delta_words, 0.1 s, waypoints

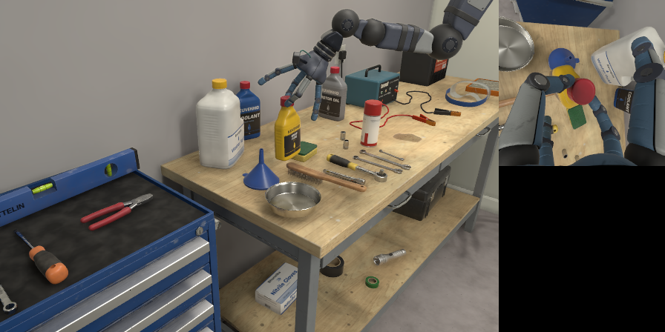R 106 359 1151, -57 82 1, 2 -1 100, 32, tips 0 -25 146, 91 0 145, -1 23 146, -94 0 144. Base. Camera 609, -1 44 90, 100 1 0

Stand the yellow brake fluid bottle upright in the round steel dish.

R right 3 near 98 ccw 6 close 15t500524488i500500500m502468481r500500500 B500500500
